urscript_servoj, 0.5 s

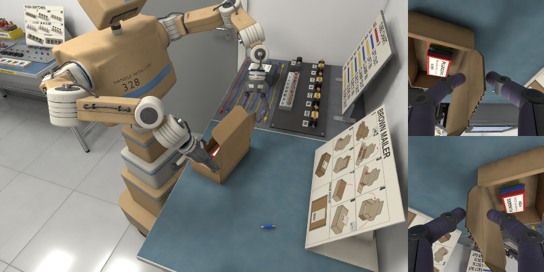R joints 111 23 -117 72 -45 29 -5, 547 -136 1000, 19 46 -86, -92 38 0, 27, tips 0 -22 146, 0 22 146. L joints 109 24 -112 73 -49 27 -6, 544 132 999, 20 -46 -87, 92 40 0, 26, tips 0 21 146, 0 -21 147. Torso joints 492. Base. Camera 896 -559 1643, -48 54 -69, 79 60 -8
servoj([1.9414, 0.4041, -2.0347, 1.2633, -0.7841, 0.5128, -0.0942]) # right
rq_move(200) # right
set_thumb([0.000, -0.022, 0.146]) # right
set_index([0.000, 0.022, 0.146]) # right
servoj([1.9099, 0.4121, -1.9598, 1.2689, -0.8502, 0.4678, -0.1038]) # left
rq_move(202) # left
set_thumb([0.000, 0.021, 0.146]) # left
set_index([0.000, -0.021, 0.147]) # left
set_torso([0.492])
set_base([0.000, 0.000, 0.0000])

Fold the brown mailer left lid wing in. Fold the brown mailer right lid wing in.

rq_move(235) # right
set_thumb([0.000, -0.012, 0.146]) # right
set_index([0.000, 0.013, 0.146]) # right
rq_move(245) # left
set_thumb([0.000, 0.010, 0.146]) # left
set_index([0.000, -0.010, 0.147]) # left
set_base([0.000, 0.000, 0.0002])
